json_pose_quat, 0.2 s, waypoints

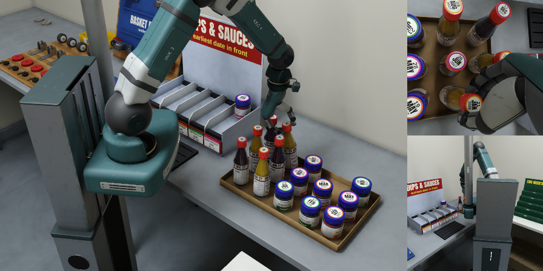R 457 287 179, 59 12 -80, -79 -16 -60, 26, tips 15 26 124, 24 66 125, 6 67 125. Base. Camera 390 -868 963, -14 80 -58, 99 15 -3
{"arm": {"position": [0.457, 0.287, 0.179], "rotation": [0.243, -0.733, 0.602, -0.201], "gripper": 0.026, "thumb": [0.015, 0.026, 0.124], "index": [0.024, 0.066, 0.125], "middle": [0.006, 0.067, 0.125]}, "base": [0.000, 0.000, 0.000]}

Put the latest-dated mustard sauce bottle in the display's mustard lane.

{"arm": {"position": [0.457, 0.287, 0.211], "gripper": 0.010, "thumb": [0.016, 0.036, 0.121], "index": [0.023, 0.058, 0.123], "middle": [0.006, 0.061, 0.122]}}
